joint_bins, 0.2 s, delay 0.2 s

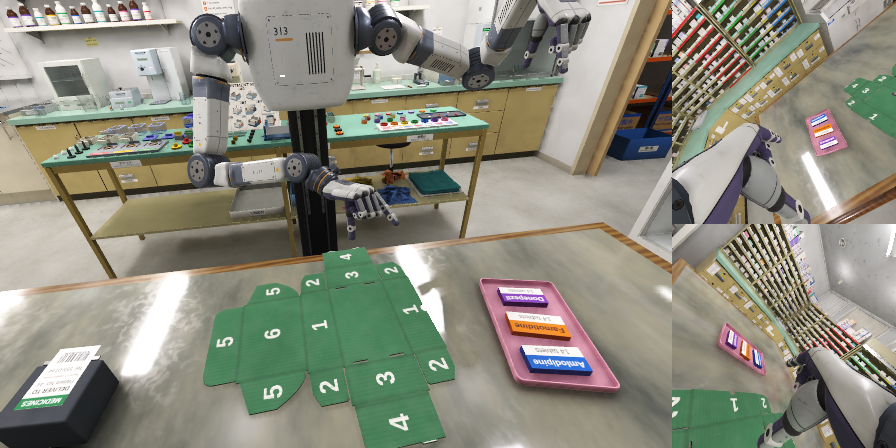R joints 16 15 -56 106 1 -35 6, 466 116 183, 49 28 -82, 41 76 51, 72, tips 15 -12 123, 16 105 124, 6 43 75, -10 40 66, -22 39 60. L joints -23 66 67 118 82 -100 6, 353 515 483, 0 0 -100, -100 0 0, 72, tips 15 12 123, 16 -105 124, 6 -44 75, -10 -40 66, -21 -39 60. Torso joints 861. Base. Camera 1041 -15 569, -84 7 -53, 12 99 -5

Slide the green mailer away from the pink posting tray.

123 128 132 128 137 119 130 190 128 128 128 128 128 128 128 128 128 128 128 128 128 128 128 128 128 128 128 128 128 128 190 128 128 128 128 128 128 128 128 128 128 128 128 128 128 128 128 128 128 128
